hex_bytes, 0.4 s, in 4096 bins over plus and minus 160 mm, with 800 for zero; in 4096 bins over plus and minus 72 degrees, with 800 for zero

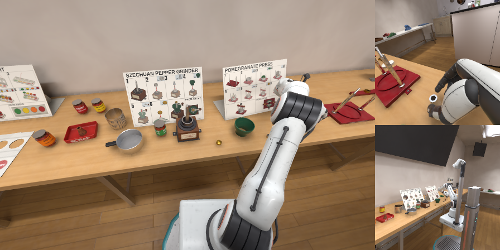R 742 576 600, 63 70 33, 47 0 -88, 21, tips 21 37 176, 22 96 178, 9 61 105, -14 57 94, -30 55 85. Base. Head -1 48. Camera 1426, 0 75 67, 100 0 0

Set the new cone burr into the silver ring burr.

7F27FA83E800800800D98800800800800800800800800800800800800800800800800800800800800
